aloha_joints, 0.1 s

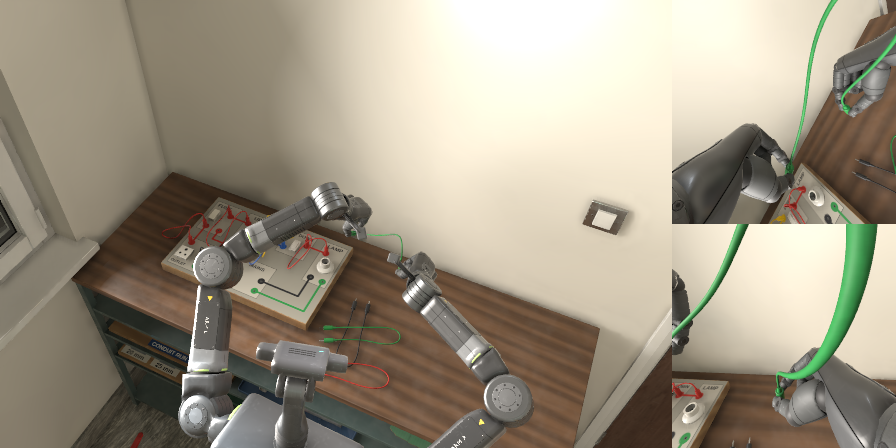R joints 131 30 -102 94 72 -51 101, 633 -17 1064, 25 57 -78, 96 -23 13, 1, tips 15 35 124, 16 56 125, 6 45 62, -10 42 56, -22 42 51. L joints 137 23 -95 64 94 -81 17, 630 130 1141, 6 18 -98, -92 38 1, 1, tips 13 -34 124, 17 -56 125, 7 -45 62, -10 -43 56, -22 -41 51. Torso joints 167. Base. Camera -385 -306 2364, 61 29 -74, 45 -89 2
[2.383, 0.402, -1.651, 1.125, 1.649, -1.414, 0.290, 0.02, 0.013, -0.034, 0.124, 0.017, -0.056, 0.125, 0.007, -0.045, 0.062, -0.010, -0.043, 0.056, -0.022, -0.041, 0.051, 2.278, 0.531, -1.783, 1.647, 1.257, -0.887, 1.770, 0.01, 0.015, 0.035, 0.124, 0.016, 0.056, 0.125, 0.006, 0.045, 0.062, -0.010, 0.042, 0.056, -0.022, 0.042, 0.051, 0.167, 0.000, 0.000, 0.000]

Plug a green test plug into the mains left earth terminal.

[2.380, 0.448, -1.675, 1.171, 1.675, -1.402, 0.436, 0.00, 0.016, -0.047, 0.120, 0.018, -0.045, 0.121, 0.007, -0.045, 0.062, -0.011, -0.042, 0.056, -0.021, -0.041, 0.052, 2.296, 0.524, -1.764, 1.630, 1.314, -0.912, 1.738, 0.00, 0.018, 0.062, 0.112, 0.022, 0.031, 0.112, 0.006, 0.045, 0.062, -0.011, 0.042, 0.056, -0.021, 0.042, 0.051, 0.167, 0.000, 0.000, 0.000]
